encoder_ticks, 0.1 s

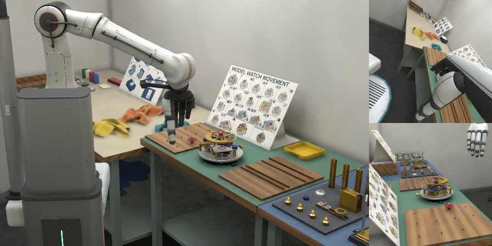R joints 100 -10 126 11 91 -140, 126 -336 212, 0 0 -100, 100 0 0, 136, tips 21 -16 175, 30 148 177, 6 149 178, -18 150 173, -40 147 146. Torso joints 519. Base. Camera -1642 -280 872, 94 -5 -34, -6 -100 0
3191,1931,3478,2170,3078,450,136,21,-16,175,30,148,177,6,149,178,-18,150,173,-40,147,146,519,0,0,2048

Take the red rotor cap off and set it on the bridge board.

3192,1931,3479,2171,3078,449,136,21,-15,175,30,148,177,6,149,178,-18,150,173,-40,147,146,519,-10,-35,2118
